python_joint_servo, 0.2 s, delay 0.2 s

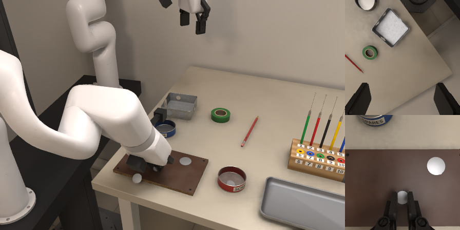R joints 75 -31 -71 146 -3 37 -75, 448 -225 42, 7 47 -88, 99 -15 0, 14. L joints 19 -8 2 100 1 87 -117, 463 164 270, 0 -1 -100, -66 75 -1, 89. Camera 635 -772 566, -21 81 -55, 97 24 -1
right.servo_j([1.315, -0.534, -1.245, 2.555, -0.045, 0.650, -1.306])
right.gripper.move(0.014)
left.servo_j([0.339, -0.135, 0.041, 1.751, 0.017, 1.521, -2.044])
left.gripper.move(0.089)

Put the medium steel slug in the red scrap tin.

right.servo_j([1.362, -0.515, -1.272, 2.557, -0.028, 0.621, -1.307])
